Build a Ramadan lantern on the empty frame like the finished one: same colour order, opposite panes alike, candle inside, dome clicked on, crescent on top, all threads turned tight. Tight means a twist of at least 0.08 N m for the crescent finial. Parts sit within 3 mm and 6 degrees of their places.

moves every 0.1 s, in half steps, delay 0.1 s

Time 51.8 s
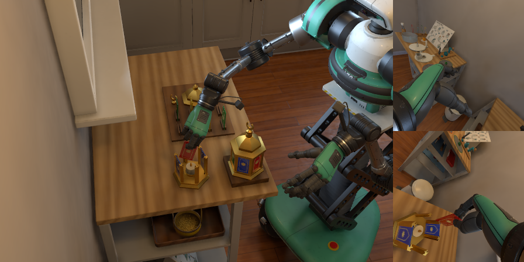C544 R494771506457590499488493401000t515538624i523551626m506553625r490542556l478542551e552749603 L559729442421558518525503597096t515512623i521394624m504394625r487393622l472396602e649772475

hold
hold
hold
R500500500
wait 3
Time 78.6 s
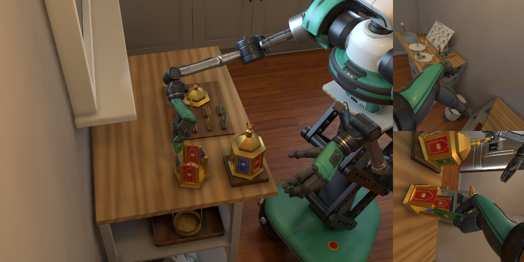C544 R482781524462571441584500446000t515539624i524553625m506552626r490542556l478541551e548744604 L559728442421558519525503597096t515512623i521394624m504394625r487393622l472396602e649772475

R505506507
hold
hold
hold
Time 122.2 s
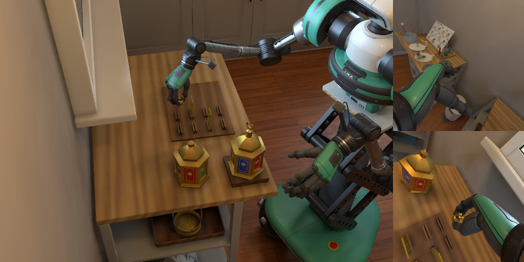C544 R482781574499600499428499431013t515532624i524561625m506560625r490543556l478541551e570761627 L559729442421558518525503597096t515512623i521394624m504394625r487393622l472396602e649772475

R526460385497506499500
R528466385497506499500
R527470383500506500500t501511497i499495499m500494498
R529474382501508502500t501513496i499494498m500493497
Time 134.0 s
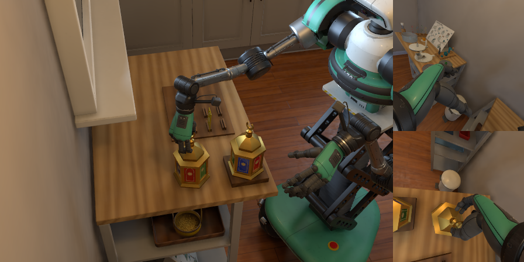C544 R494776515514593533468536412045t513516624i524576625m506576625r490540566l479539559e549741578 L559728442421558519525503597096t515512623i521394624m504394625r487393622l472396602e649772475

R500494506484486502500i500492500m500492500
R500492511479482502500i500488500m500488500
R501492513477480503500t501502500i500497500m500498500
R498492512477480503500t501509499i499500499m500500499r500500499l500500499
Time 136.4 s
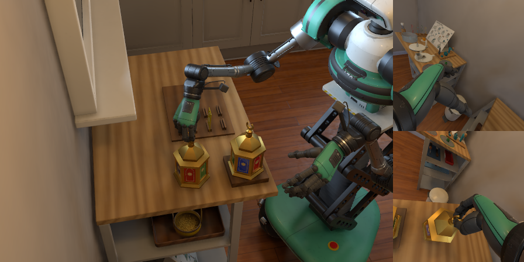C544 R494773519501600498466499406000t516539622i523554623m506556623r490540559l479540553e557756595 L559729442421558518525503597096t515512623i521394624m504394625r487393622l472396602e649772475

hold
R499496498501506502500t502525488i498488495m500487494r500501499l500501499
R499498498501516502500l500501499
R499500498501536502500t502526488i498487495r500501499
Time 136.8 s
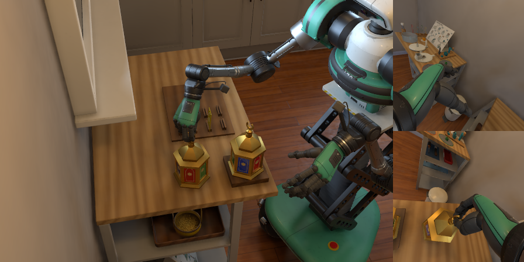C544 R493773519501600498463499407000t516540622i523553623m507555623r490541557l478541552e557756595 L559729442421558518525503597096t515512623i521394624m504394625r487393622l472396602e649772475

R501504497501554502500t501520492i498492497m497490496r499501499
R501504497501564502500t501520492l500500499
R499504498501568502500t502524490i498492497m497488495r500501499
R497506499503568501500t504527487i498491496m499486492
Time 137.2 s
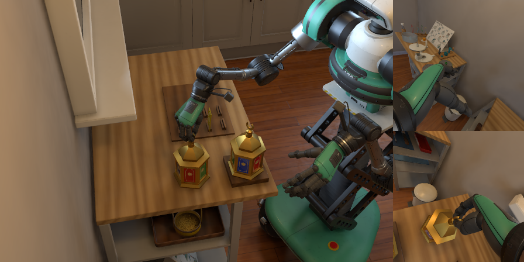C544 R494773518499600498427498432000t514538623i522551623m506556625r490543556l478542551e561761594 L559728442421558518525503597096t515512623i521394624m504394625r487393622l472396602e649772475

R497506499502568499500t505529486m499484492
R497504499502564499500t506529486
R496504502503558501500t507529486m499484491
R499504503503540501500
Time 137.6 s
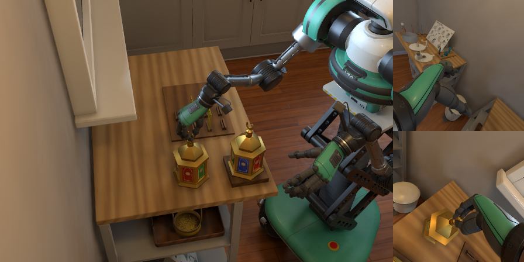C544 R493773518499600498406498466000t510539622i522549622m501557625r490543556l478542550e564762589 L559729442421558518525503597096t515512623i521394624m504394625r487393622l472396602e649772475

R501504502502522499500t511529486m505483491
R500504500502510499500
R500504500
hold
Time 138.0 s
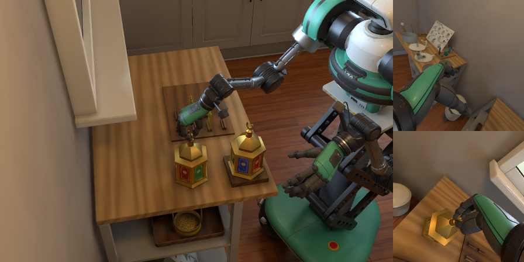C544 R493773518498600499402498479000t510538623i522549622m500557625r490543556l478542550e564762585 L559728442421558518525503597096t515512623i521394624m504394625r487393622l472396602e649772475

hold
R500504500499498498500
R500504500499494498500
R500504500499488498500
R500504500501482497500t512529485i499492496m504482490
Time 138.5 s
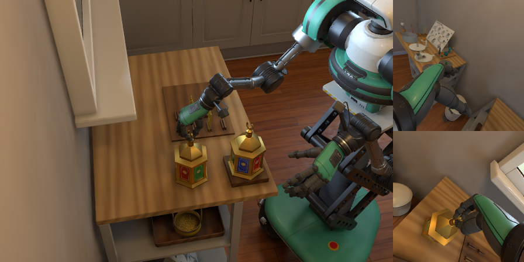C544 R493773518499600498403498476000t510538623i522549622m501557625r490543556l478542550e564762586 L559728442421558518525503597096t515512623i521394624m504394625r487393622l472396602e649772475

R500504500499480498500
R502504499499480498500t508523490i499493497m502487493
R501504497499484498500t501507498i499497499m497496498
R500504496499488498500t497499500i499499499m495501500
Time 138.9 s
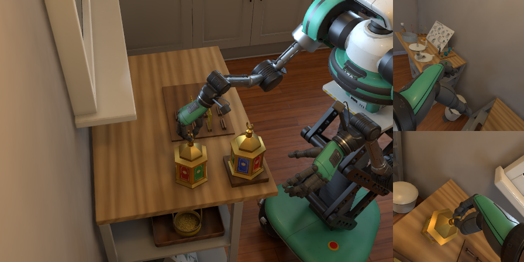C544 R493773518500600498407499463000t512538623i523551623m504555624r490543556l478542550e564762588 L559728442421558518525503597096t515512623i521394624m504394625r487393622l472396602e649772475

Rt498499500i499500500m497502501
Rt499499500i500501500m498504501
R500500500t500499499i500502500m498504500
R501496502500498500500t502494500i500507501m499507500r500499502l500499501
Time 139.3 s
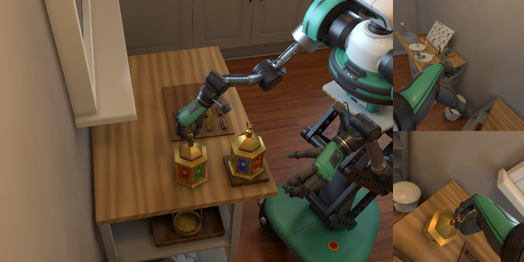C544 R493773518500600498408499460005t510535623i523552623m501559625r490543556l478542550e563762589 L559729442421558518525503597096t515512623i521394624m504394625r487393622l472396602e649772475

R501488502t504488501i500514502m502511501r500497503l501498505
R501478502i501514502m504508501r500498506l501499504
R503460501t503494501m503505500r500499504l501498504
R509448505t501500501m503501500l500499504
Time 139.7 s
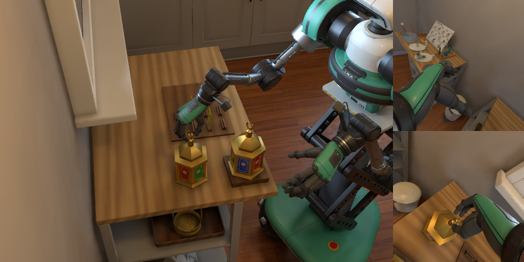C544 R493769518500600498409499459029t514524624i524567625m504568625r490540561l479540555e562761588 L559729442421558518525503597096t515512623i521394624m504394625r487393622l472396602e649772475

R521440513t501495500i500507500m502506500r500500502l500499504e486488503
R533440523t501490500i500512500m502511500e489492511
R548444532t501486500i500515500m501514500r500500502
R557450539t500489500m500510500r500500502l501500501
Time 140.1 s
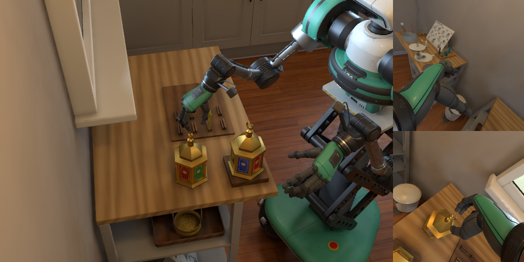C544 R498758522500600497409499460044t515518624i524576625m506577625r490540563l478539559e561759589 L559729442421558518525503597096t515512623i521394624m504394625r487393622l472396602e649772475

R557458539r500500502
R550466533r500500502
R537476526
R524484516
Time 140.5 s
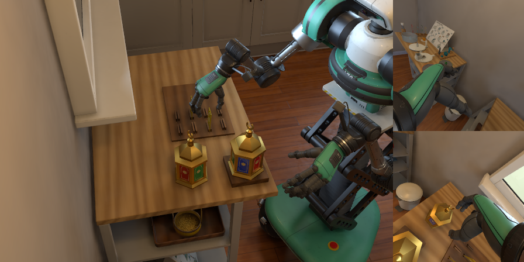C544 R509750529499600497409498460060t515509624i524584625m506584625r490540565l479539559e562761593 L559728442421558519525503597096t515512623i521394624m504394625r487393622l472396602e649772475

R512492508
hold
hold
hold
Lm500501500
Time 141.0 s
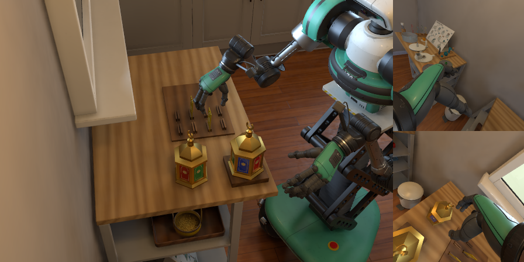C544 R511749531500600498409499459060t515509624i524584625m506584625r490540566l479539559e562761594 L559729442421558518525503597096t515512623i521394624m504394625r487393622l472396602e649772475

Li498500500m500515500r500508501l500501501
Li496500500m500547485r500538496l502520507
Li495500500m501555465r502563471l505552498
Lm502541453r502553450l507562471
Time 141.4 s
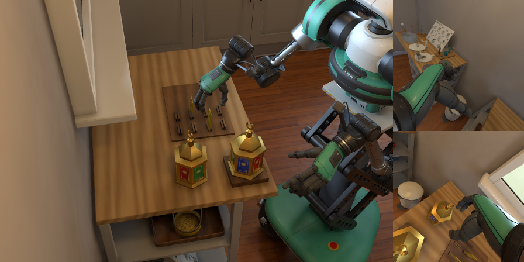C544 R511749531500600498409499459060t515509624i524584625m506584625r490540566l479539559e562761594 L559729442421558518525503597080t515512623i517394624m504440610r487435615l474421609e649772475

Li498500500m502517465r502525452l505540452
Lr501504474l502513464
Ll500500483
Lr500500498
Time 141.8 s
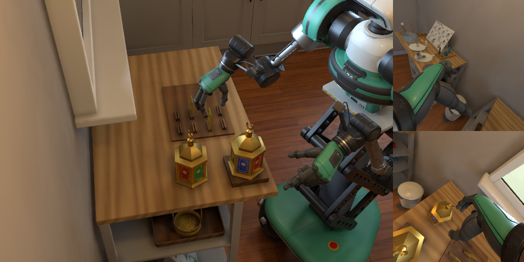C544 R511749531500600498409499459060t515509624i524584625m506584625r490540566l479539559e562761594 L559729442421558518525503597071t515512623i515395624m506457575r490460568l478462563e649772475

Rt500506500i500494500m500494500 L497502503500502500500t500495501i500505501m500500499r500500498l500499497
Rt500512500i500488500m500489500 L491506510500504500500t500489501i500511501e508500494
R498500501t500512500i500488500m500488500 L481512521500506500500t500488501i500512501e517498484
R497502497t500511500i500490500m500493500 L470520532500510500500t500487500i500513500e515498489
